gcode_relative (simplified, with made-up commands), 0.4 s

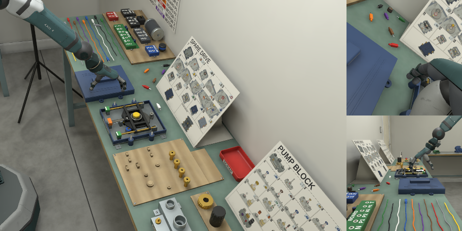R 206 623 73, -5 -6 -100, 29 95 -7, 96, tips 15 -21 118, 21 113 120, 4 114 120. Base. Camera 1372 72 1109, -58 47 -67, 53 84 12

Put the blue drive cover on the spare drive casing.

G91 G1 X-80.8 Y26.2 Z-4.8 A3.6 B-0.2 C6.3 S96.0
M100 (thumb) 0.5 0.4 -0.4
M100 (middle) 0.0 1.0 0.0
